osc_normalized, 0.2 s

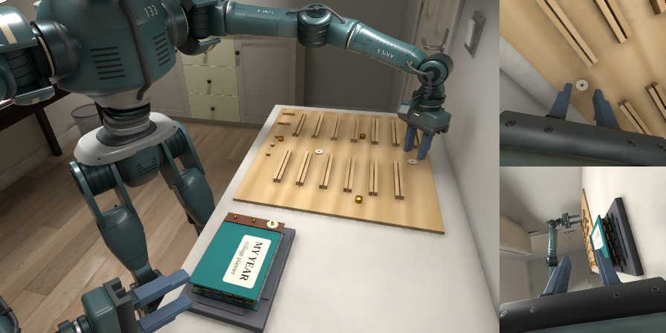R 557 -209 105, 7 99 -14, 5 -14 -99, 40. L 592 466 44, 0 -1 -100, -93 38 -1, 35. Base. Camera 863 -327 521, -63 54 -56, 68 73 -6

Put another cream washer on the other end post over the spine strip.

[0.000, 0.000, 0.000, 0.000, 0.000, 0.000, 0.28, -0.003, 0.002, -0.097, 0.000, 0.000, 0.000, 0.37, 0.000, 0.000, 0.000]
